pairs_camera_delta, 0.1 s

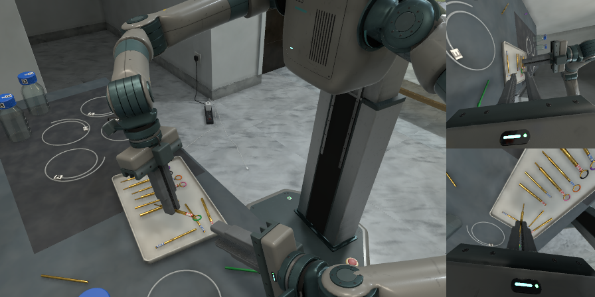R -114 127 739, 22 86 47, 56 -50 66, 6. L -4 163 633, -64 -13 75, -24 -90 -36, 24. Base. Camera 1425, 0 -80 -61

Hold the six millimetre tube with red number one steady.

R: position x=-16 y=+2 z=+7 rotation rx=+3.6 ry=-20.4 rz=-5.5 grip=-6 | L: position x=+8 y=+3 z=-8 rotation rx=+0.1 ry=-0.3 rz=+0.4 | base forward=+0 left=+0 turn_left=+0.0
